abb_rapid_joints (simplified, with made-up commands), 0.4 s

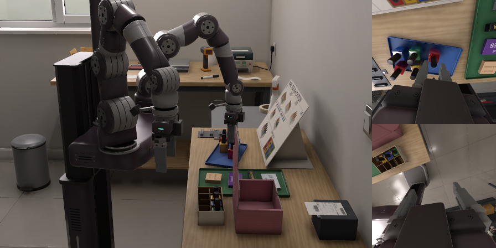R joints 41 -10 19 121 0 50 -41, 258 -359 290, 0 0 -100, 0 -100 0, 94. L joints 24 23 32 106 0 20 -32, 364 324 97, -1 0 -100, -14 -99 0, 30. Torso joints 770. Base. Camera 558 -1494 821, -20 92 -34, 98 21 -1
T_ROB_R: MoveAbsJ [40.7,-10.3,19.1,120.9,-0.1,50.2,-40.7], v10, fine, tool0;
T_ROB_R: g_MoveTo 94.0;
T_ROB_L: MoveAbsJ [24.0,22.8,31.6,105.8,-0.4,20.4,-31.8], v10, fine, tool0;
T_ROB_L: g_MoveTo 29.6;
Set_torso [769.8];
Set_base [0.0,0.0,0.0];

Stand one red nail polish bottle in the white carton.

T_ROB_L: MoveAbsJ [24.0,25.2,32.8,104.5,-0.5,18.1,-31.7], v50, fine, tool0;
